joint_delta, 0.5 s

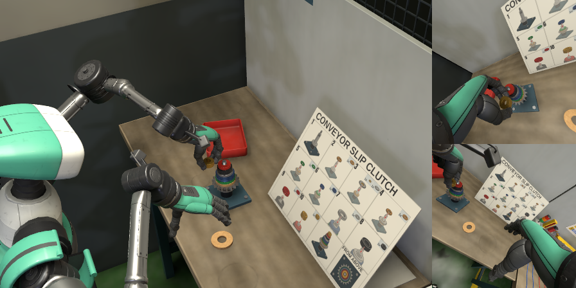R joints 134 75 -75 130 -87 97 -125, 418 -232 225, 0 0 -100, 100 0 0, 96, tips 15 -12 123, 21 106 124, 4 106 125, -13 107 122, -28 104 102. L joints 131 21 -93 96 78 -98 94, 546 12 165, 0 0 -100, -92 -38 0, 23, tips 15 -27 124, 24 -65 125, 6 -66 125, -10 -43 56, -22 -42 51. Torso joints 147. Base. Camera 180 -1015 1117, 28 72 -63, 91 -40 -6

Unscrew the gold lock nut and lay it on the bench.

R502499502499502502500500t500500500 L488576547616504575368485t500486496i499507498m500506498r500500500l500500500 T499 B500500500
